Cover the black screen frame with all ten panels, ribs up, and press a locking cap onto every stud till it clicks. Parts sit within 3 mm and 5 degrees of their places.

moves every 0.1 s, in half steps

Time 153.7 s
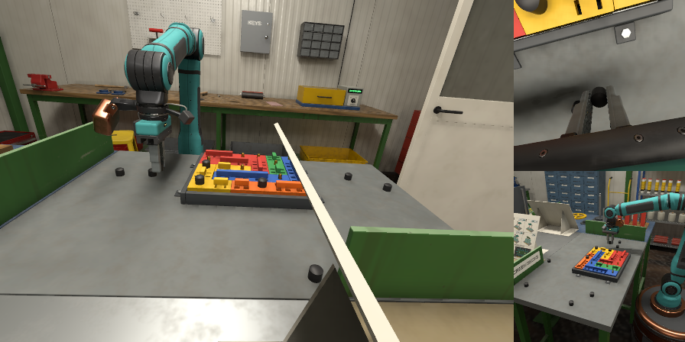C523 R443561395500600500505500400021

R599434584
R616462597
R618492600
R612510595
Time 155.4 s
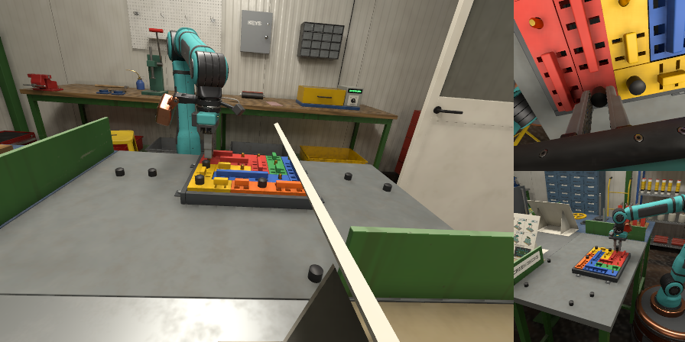C523 R470561418499600499505499400021

R500526500
R498524501
R500522503
R500520503
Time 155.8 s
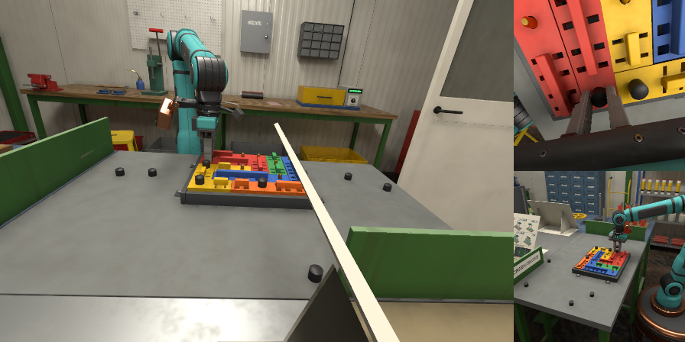C523 R470564417499600499505499400021

R500518503501500502500
R500506503
R500492503
R500490503
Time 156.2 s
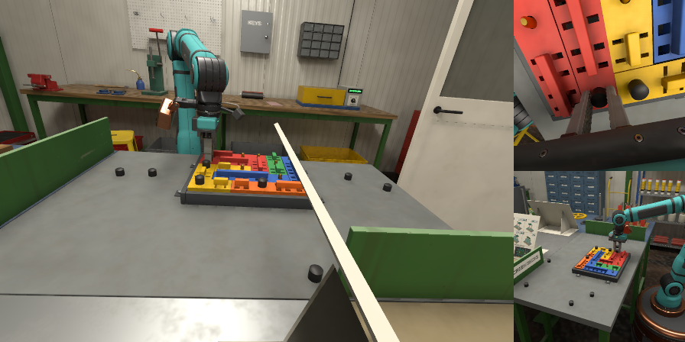C523 R470564417499600500504500400021

hold
R500488503500500500500
hold
hold
R500488503500500500516
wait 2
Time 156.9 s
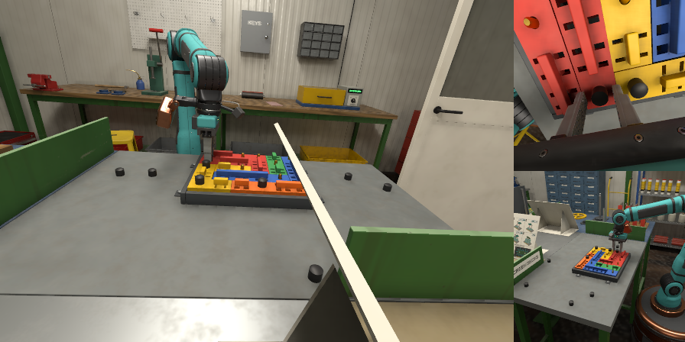C523 R470563418499600499504499400037

hold
hold
hold
R498486501
R494472499
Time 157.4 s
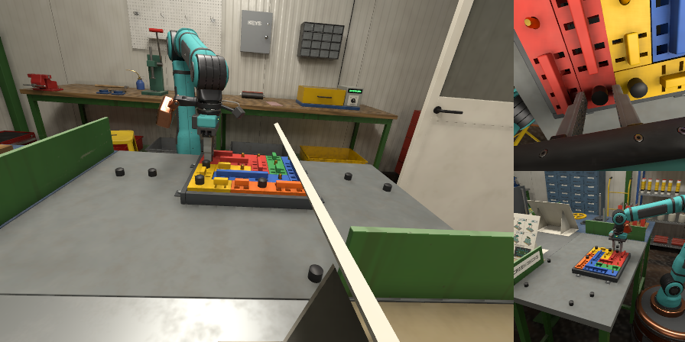C523 R470562418499600500504500400037

R470454492
R438446482
R401454472
R373470463
